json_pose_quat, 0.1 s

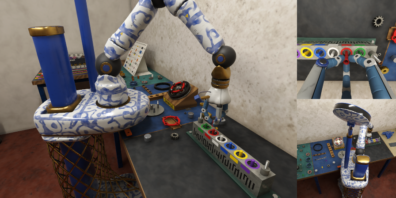R 479 -165 134, -1 0 -100, 18 98 0, 11, tips 0 -14 146, 11 7 146, -12 6 146. Base. Camera 219 -753 509, 1 91 -41, 100 -2 -4
{"arm": {"position": [0.479, -0.165, 0.134], "rotation": [0.004, -0.090, -0.996, 0.001], "gripper": 0.011, "thumb": [0.000, -0.014, 0.146], "index": [0.011, 0.007, 0.146], "middle": [-0.012, 0.006, 0.146]}, "base": [0.000, 0.000, 0.000]}

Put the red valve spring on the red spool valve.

{"arm": {"position": [0.479, -0.165, 0.121], "gripper": 0.000, "thumb": [0.000, -0.007, 0.144], "index": [0.005, 0.003, 0.143], "middle": [-0.005, 0.003, 0.142]}}
